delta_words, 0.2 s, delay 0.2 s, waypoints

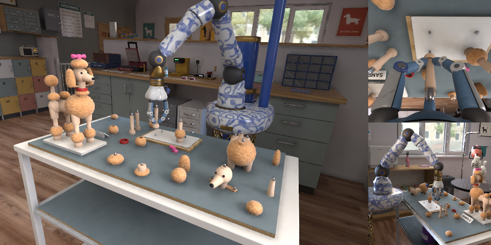R -108 285 894, -1 100 -1, 55 0 -83, 10, tips 0 -13 146, 12 7 146, -11 6 146. Base. Camera 385, 2 31 95, 100 -5 0

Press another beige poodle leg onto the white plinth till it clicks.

R down 12 away 1 tipaway 0 close 10t500515491i480489487m520489486 B500500500
